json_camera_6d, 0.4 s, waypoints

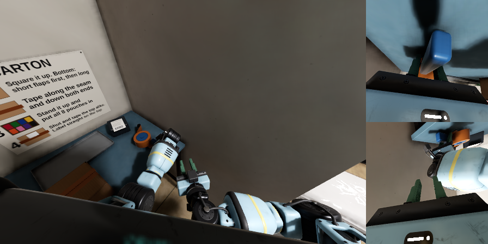R 14 175 522, -22 -45 86, -97 15 -16, 30. L -167 145 788, -53 33 78, -57 54 -62, 30. Base. Head 9 41. Camera 650, 0 -75 -66
{"right": {"position": [0.014, 0.175, 0.522], "rotation": [0.057, 0.878, 0.476, -0.975, 0.152, -0.164], "gripper": 0.030}, "left": {"position": [-0.167, 0.145, 0.788], "rotation": [0.624, 0.776, 0.093, -0.574, 0.536, -0.619], "gripper": 0.030}, "base": [0.000, 0.000, 0.000], "head": [0.149, 0.721]}

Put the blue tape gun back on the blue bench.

{"right": {"position": [0.014, 0.175, 0.522], "rotation": [0.057, 0.877, 0.477, -0.975, 0.152, -0.164], "gripper": 0.030}, "left": {"position": [-0.173, 0.131, 0.801], "rotation": [0.733, 0.674, 0.090, -0.457, 0.587, -0.669], "gripper": 0.030}, "base": [0.000, 0.000, 0.000], "head": [0.152, 0.723]}
